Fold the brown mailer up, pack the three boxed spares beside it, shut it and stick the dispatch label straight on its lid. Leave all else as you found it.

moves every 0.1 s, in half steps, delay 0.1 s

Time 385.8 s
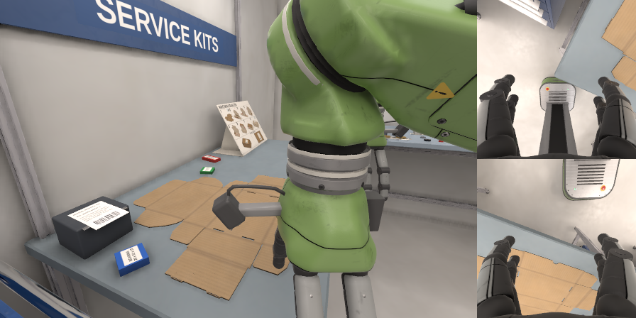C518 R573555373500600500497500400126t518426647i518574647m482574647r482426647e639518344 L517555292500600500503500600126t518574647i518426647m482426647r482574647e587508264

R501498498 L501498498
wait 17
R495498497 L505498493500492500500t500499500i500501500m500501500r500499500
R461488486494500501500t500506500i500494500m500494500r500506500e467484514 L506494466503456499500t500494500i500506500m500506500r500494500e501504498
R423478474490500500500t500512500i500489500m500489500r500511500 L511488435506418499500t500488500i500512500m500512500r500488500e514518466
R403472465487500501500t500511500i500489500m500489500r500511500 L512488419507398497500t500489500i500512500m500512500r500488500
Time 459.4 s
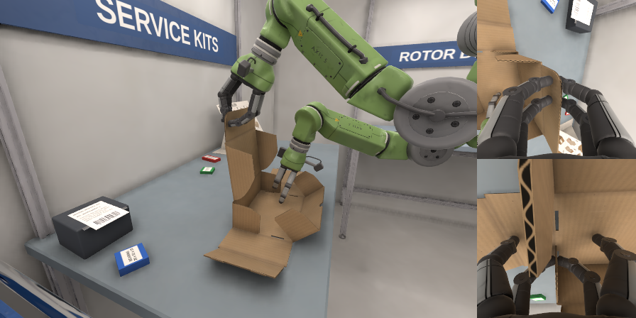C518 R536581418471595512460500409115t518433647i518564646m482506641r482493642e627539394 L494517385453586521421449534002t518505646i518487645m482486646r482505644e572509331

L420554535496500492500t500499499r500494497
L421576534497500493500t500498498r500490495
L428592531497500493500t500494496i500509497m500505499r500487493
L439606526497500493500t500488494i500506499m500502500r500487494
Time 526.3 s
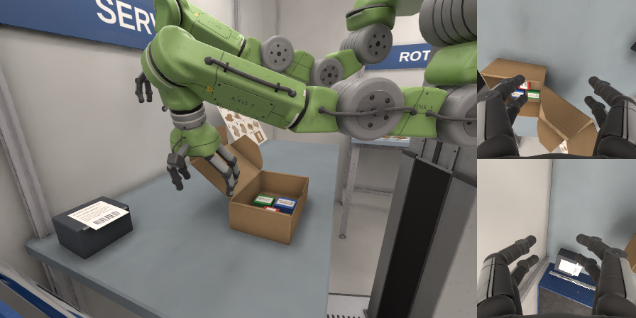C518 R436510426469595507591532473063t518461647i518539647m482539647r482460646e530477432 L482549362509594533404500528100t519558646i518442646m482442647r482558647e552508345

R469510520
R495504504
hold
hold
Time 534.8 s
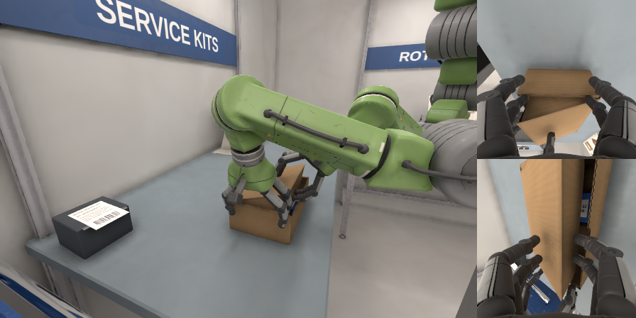C518 R532560380442577528568564466051t518467647i518534647m482534647r482467647e632537395 L511565359516594532411500545100t519558646i518442646m482442647r482559646e572523315

Lm500497501
R498502503497500491500t500494500i500504500m500504500r500494500 Lr500501501
R502502501488500475500t500492500i500507499m500508500r500492500
R503500499483500464500i500508499m500509499
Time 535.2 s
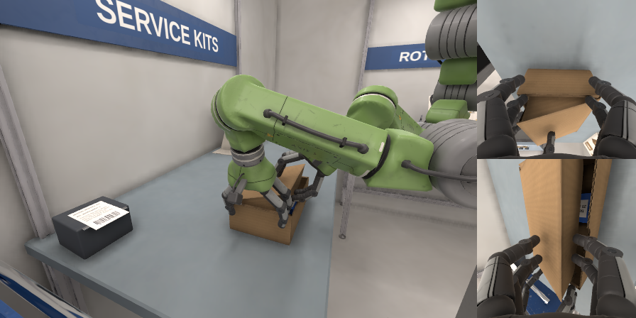C518 R532560380444578528570562465052t518466647i518534647m482533647r482466647e631536395 L511565359516594532411500545100t519558646i518442646m482442647r482558646e571523315

R507500497481500460500i500507499m500509499 Lm500497500
R513502495482500463500m500508500 Lm500497500
R516504494484500470500m500505500
R517510492489500480500i500500501m500499500 L506514499r500502500
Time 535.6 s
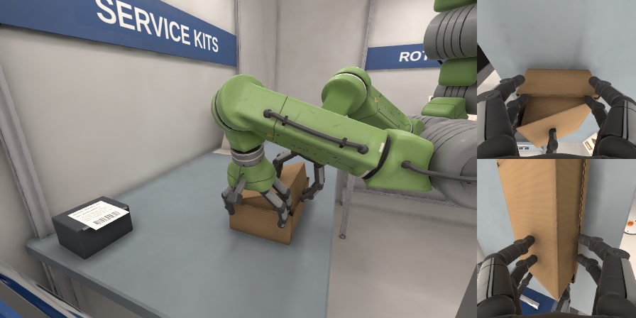C518 R534560378470594515584534458069t518458647i518542646m482543646r482458647e620529392 L510565359516593532411500545100t519558646i518442646m482441647r482557647e572523315

R518518491493500488500t500504500i500494500m500494500r500506500 L504502498
R517524492t500507499i500489499m500489499r500511499 L500482493
R516526494t500508499i500489499m500489499r500512499 L496458485
R512524496t500507499i500490499m500490499r500512499 L496454485m500502499
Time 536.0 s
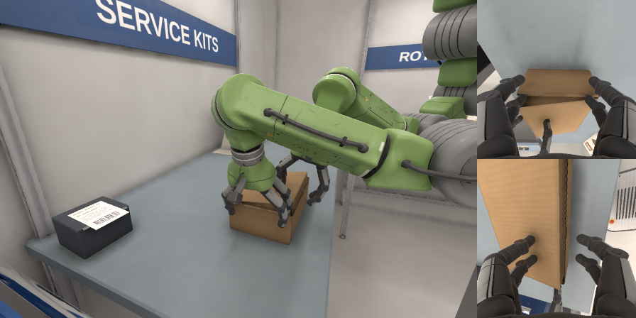C518 R537564377477597511587526457061t518461646i518538646m482539646r482460647e621529392 L510564358516594531411500545100t519558646i518442646m482440647r482559647e572522315

R509522497t500496501i500506501m500505501r500496501 Lr500499499
R505514496i500509501m500509501r500492501
R503510499t500494501r500490501 Lr500499500
Rr500491501 L500500500
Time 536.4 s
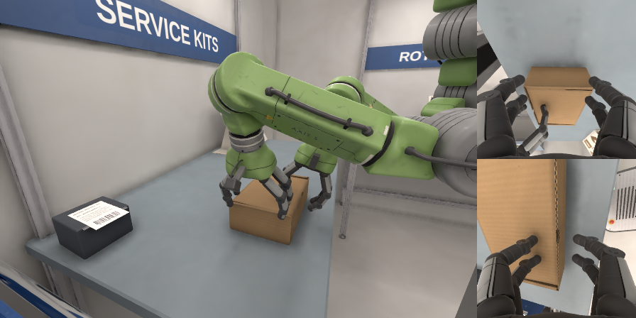C518 R539567376476596511586526457059t518462647i518536647m482537646r482464646e623531393 L510558356515594531411500545100t519559646i518442646m482442646r482558646e571519314

Ri500502500r500492501
Rt500499500
Rr500494501
hold
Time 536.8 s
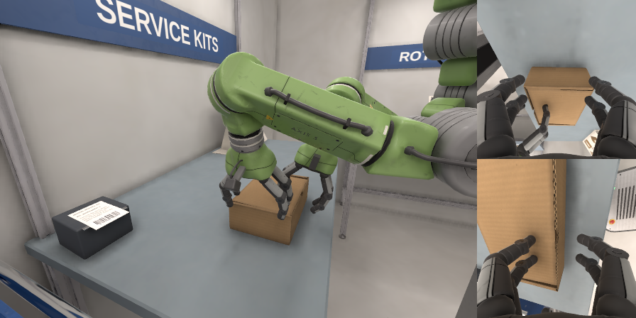C518 R539567376476596511586527457065t518460647i518541647m482541646r482458646e623532393 L510558356515594531411500545100t519559646i518442646m482442646r482558647e571519315

Rr500496501 L501500498
hold
Rr500498501
Rr500499501
Rt500499499r500500501
R499502502t500495499i500504500m500504500r500496501 L496494502499498504500t500497500i500504500m500505500r500497500
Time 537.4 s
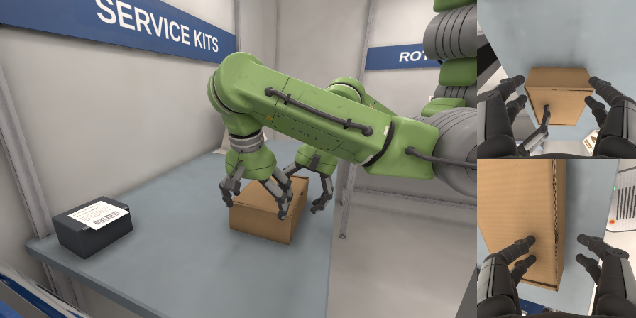C518 R539567376476596511586527457066t518459647i518541647m482541646r482456647e623532393 L510558356515594531411500545100t519559646i518442646m482442646r482558647e571519314

R499490502t500489499i500509500m500509500r500490501 L480476511498492518500t500491500i500510500m500510500r500492500
R499474509501500496500t500492500r500489500 L462462520497486532500t500488500i500513500m500514500r500489499
R502458540498500492500r500495500 L449466526500482543500i500513500m500513500r500488500
R506454572497500486500r500501499 L439474529502482547500t500494500i500513500m500513500r500488500
